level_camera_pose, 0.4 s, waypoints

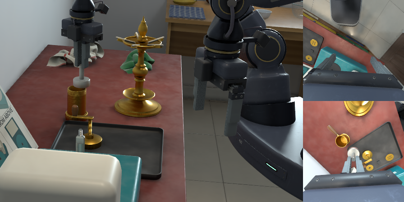R -168 452 1372, 1 100 0, 86 -1 -52, 13. L 144 375 873, 0 100 0, 39 0 -92, 110. Base. Camera 656, 3 37 93, 100 -7 0
R458613593501600500586499448013 L536594468500600500539500408110 B500500500

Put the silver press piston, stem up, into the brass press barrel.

R451615599500600501599500489000
